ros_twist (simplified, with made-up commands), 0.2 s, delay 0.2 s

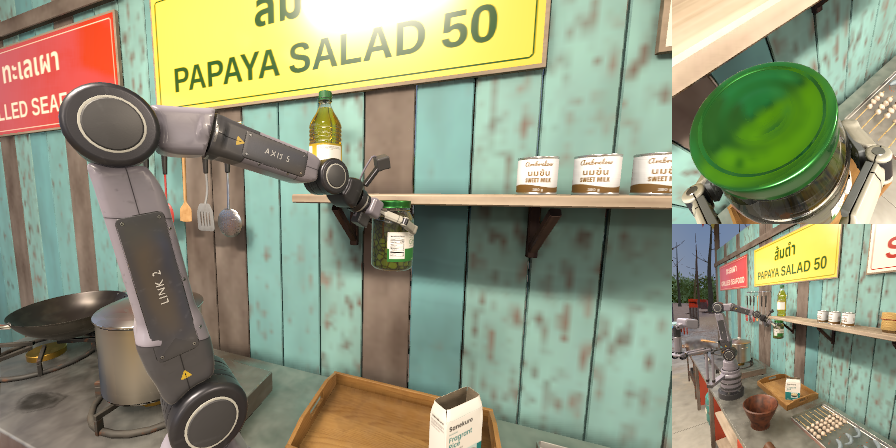R 369 87 554, 85 20 -49, 23 -97 0, 82. Camera 17 -415 630, 40 91 -11, 92 -40 0

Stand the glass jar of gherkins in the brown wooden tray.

twist: {linear: {x: 0.004, y: 0.103, z: -0.216}, angular: {x: 0.02, y: 0.03, z: 0.25}}
gripper: {position: 0.073}
